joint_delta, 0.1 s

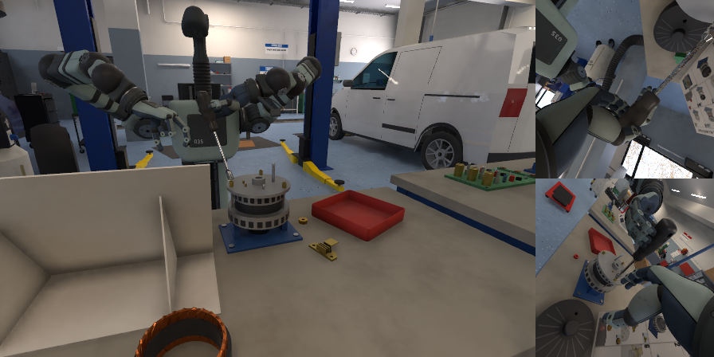R joints 147 48 49 107 25 -35 -72, 481 -123 244, 9 19 -98, 41 89 21, 57, tips 13 5 105, 20 75 106, 5 74 106, -8 34 55. L joints 139 31 43 98 -28 -42 -169, 486 -32 325, 49 -87 -6, 78 40 48, 26, tips 13 -19 104, 17 -57 106, 4 -58 105, -11 -57 102. Torso joints 620. Base. Camera 1184 -107 384, -90 30 -33, 31 95 1

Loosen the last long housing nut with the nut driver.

R502500501503501501501499i500500500m500500500r500500499 L532483440516447542516485t500468487i500520493m501510497r500505499 B500500500
